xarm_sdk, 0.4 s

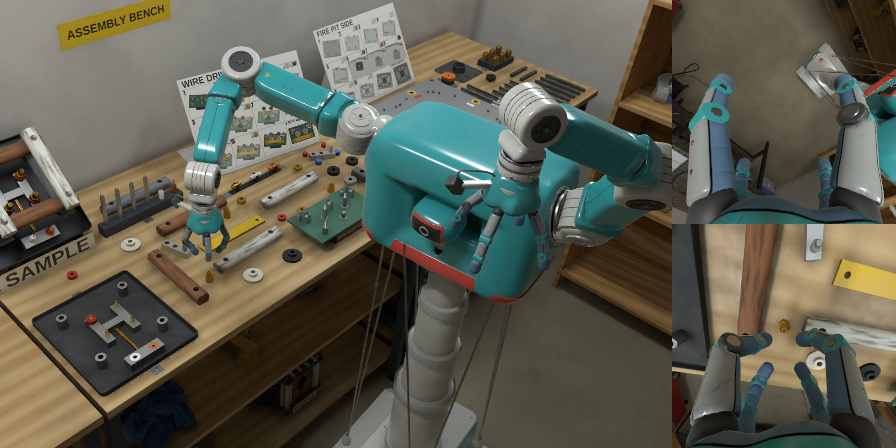R 339 -487 102, 0 -1 -100, -77 63 0, 39, tips 0 -26 123, 26 0 123, 0 27 123, -27 0 123. L 429 238 578, 1 0 -100, 0 -100 0, 126, tips 0 73 123, 73 0 123, 0 -73 123, -73 0 123. Base. Camera 1258 501 1240, -65 -44 -62, -60 80 6
right.set_servo_cartesian([339.0, -487.0, 101.8, -179.9, -0.4, -129.3])
right.set_gripper_position(265)
right.move_thumb(0.0, -26.1, 123.0)
right.move_index(26.2, 0.0, 123.3)
right.move_middle(0.0, 26.5, 123.3)
right.move_ring(-26.6, 0.0, 123.1)
left.set_servo_cartesian([429.1, 237.6, 577.6, 179.8, -0.5, 0.0])
left.set_gripper_position(850)
left.move_thumb(0.0, 72.7, 123.1)
left.move_index(72.8, 0.0, 123.1)
left.move_middle(0.0, -72.8, 123.1)
left.move_ring(-72.8, 0.0, 123.1)
base.move(0.0, 0.0, 0.0)

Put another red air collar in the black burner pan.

right.set_servo_cartesian([342.3, -487.8, 100.1, -180.1, -0.5, -129.3])
right.set_gripper_position(266)
right.move_thumb(0.0, -27.0, 123.0)
right.move_index(26.1, 0.0, 123.2)
right.move_middle(0.0, 26.9, 123.4)
right.move_ring(-26.8, 0.0, 123.1)
left.set_servo_cartesian([435.6, 237.0, 575.6, 179.9, -0.3, 0.0])
base.move(-25.7, 0.7, 1.2)
